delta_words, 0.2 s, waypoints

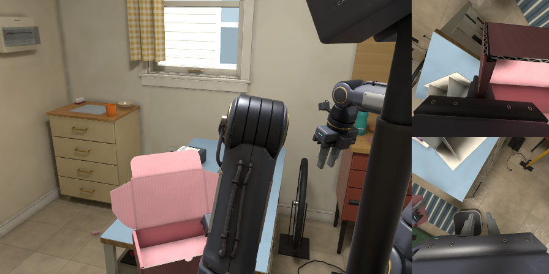R 358 394 871, -8 98 20, 94 1 34, 26. L 37 603 802, -18 85 50, -94 0 -34, 9. Base. Camera 776, 0 34 94, 100 -1 0

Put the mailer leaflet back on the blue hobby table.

R right 0 tipaway 0 L right 0 tipaway 0 close 9 B509566450
